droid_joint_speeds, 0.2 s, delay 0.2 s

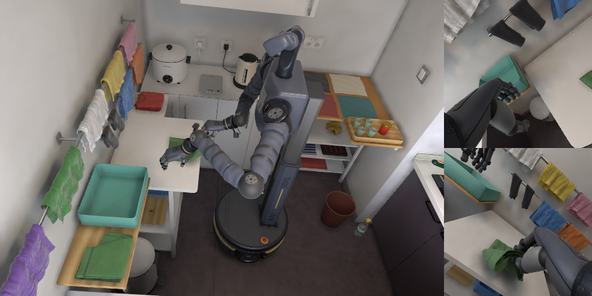R joints 14 18 -74 125 -41 -86 65, 381 19 141, 44 5 -90, 89 10 45, 1, tips 15 37 125, 23 52 126, 4 53 127, -12 47 121, -27 49 110. L joints 64 72 -72 123 48 -66 59, 500 293 233, 0 0 -100, -100 -2 0, 56, tips 15 -12 125, 21 -82 126, 4 -82 125, -12 -83 122, -28 -85 109. Torso joints 849. Base. Camera 343 1236 1370, -4 -69 -73, -99 -5 9

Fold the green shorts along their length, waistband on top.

[0.09, -0.07, 0.07, 0.07, 0.22, -0.18, -0.13, 1.00, 0.000, 0.000, 0.000, 0.000, 0.000, 0.000, 0.000, 0.000, 0.000, 0.000, 0.000, 0.000, 0.000, 0.000, 0.000, 0.00, 0.00, 0.00, 0.01, 0.00, 0.00, 0.00, 0.42, 0.000, 0.000, 0.000, 0.000, 0.000, 0.000, 0.000, 0.000, 0.000, 0.000, 0.000, 0.000, 0.000, 0.000, 0.000, 0.000, 0.000, 0.000, 0.00]
